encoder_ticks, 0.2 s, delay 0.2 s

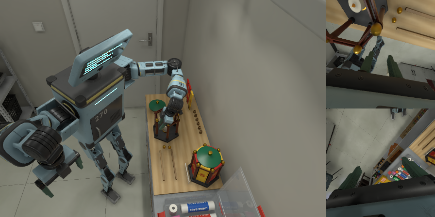R joints 165 52 -132 75 -58 115 -165, 378 -453 593, 0 0 -100, 0 100 0, 110. L joints 100 50 -100 112 112 -78 -81, 348 184 226, -31 -25 -92, 66 -75 -2, 37. Torso joints 516. Base. Camera 801 -552 1273, -36 60 -72, 83 55 4
3925,2637,550,2898,1384,3359,175,110,3187,2618,908,3318,3320,1157,1124,37,516,0,0,2048

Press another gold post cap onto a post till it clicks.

3923,2637,550,2898,1384,3359,175,110,3102,2475,885,3073,3325,1112,832,37,517,0,0,2048
